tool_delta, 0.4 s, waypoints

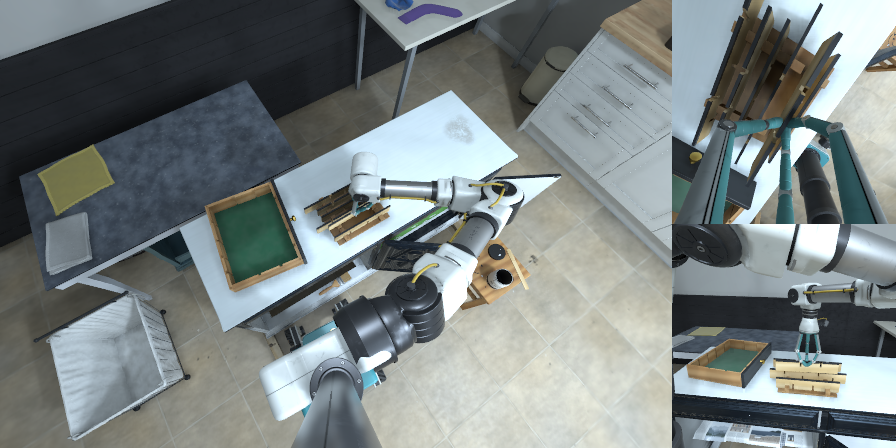R 81 1038 487, 0 100 0, 52 0 -86, 0, tips 0 -7 198, 4 5 198, -2 5 199. Camera 1157, 0 92 38, 100 0 0

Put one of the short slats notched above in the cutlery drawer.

R352487468498497505576t500541478i452470466m546470465
